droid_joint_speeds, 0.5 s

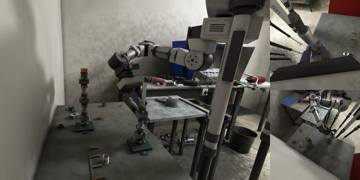R joints 22 97 -99 123 -43 68 -84, 398 276 961, -70 12 -71, 17 99 -1, 30. Torso joints 670. Base. Camera 159 811 1167, 45 -86 -25, -88 -48 8

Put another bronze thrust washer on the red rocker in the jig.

[0.00, 0.00, 0.00, 0.00, 0.00, 0.00, 0.00, 0.56, 0.000, 0.000, 0.000, 0.000]
